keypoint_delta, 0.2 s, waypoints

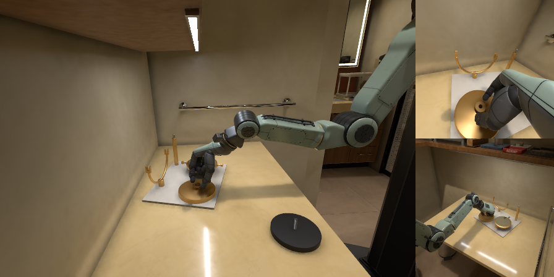R -48 377 629, -28 93 -24, -65 0 76, 21, tips 20 28 149, 20 84 150, 8 52 89, -13 49 80. Base. Camera 426, -1 33 94, 100 4 0

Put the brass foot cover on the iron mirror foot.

R498505498496500505504500495t500505500i501494500m500500500r500500500
